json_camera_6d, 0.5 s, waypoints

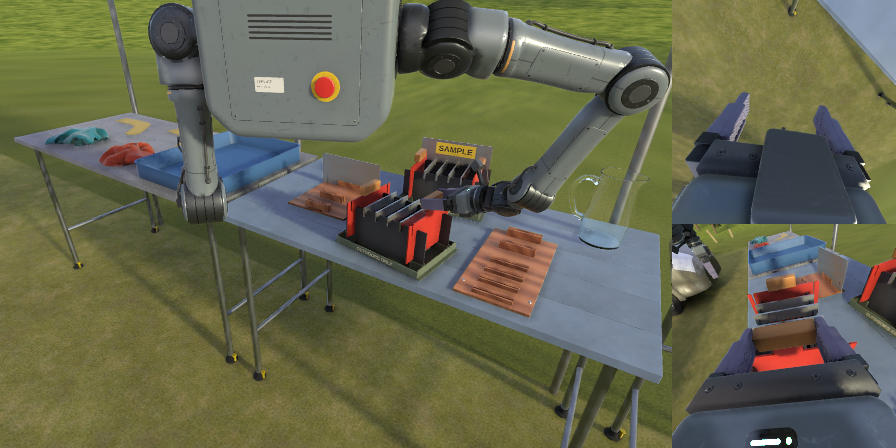R 276 -71 1169, -70 -6 71, 68 -35 64, 81. L -414 -70 1314, 0 88 48, 98 8 -15, 94. Base. Camera 1592, 0 -88 -48
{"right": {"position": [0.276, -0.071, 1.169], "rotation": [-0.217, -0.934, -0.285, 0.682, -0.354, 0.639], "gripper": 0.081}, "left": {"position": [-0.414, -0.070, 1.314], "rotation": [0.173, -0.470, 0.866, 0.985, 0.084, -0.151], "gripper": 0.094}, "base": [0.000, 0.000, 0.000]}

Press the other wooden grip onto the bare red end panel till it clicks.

{"right": {"position": [0.277, -0.065, 1.171], "rotation": [-0.213, -0.937, -0.278, 0.675, -0.347, 0.651], "gripper": 0.071}, "left": {"position": [-0.414, -0.070, 1.314], "rotation": [0.173, -0.471, 0.865, 0.985, 0.084, -0.151], "gripper": 0.094}, "base": [0.000, 0.000, 0.000]}
